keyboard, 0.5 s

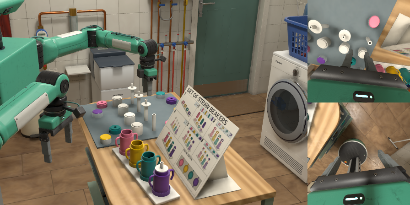R -278 604 989, 0 100 0, -30 0 -95, 110. L -19 681 1631, 0 100 -1, 47 -1 -88, 34. Base. Camera 873, 1 41 91, 100 -2 0

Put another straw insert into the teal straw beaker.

L> a6 f25 w57
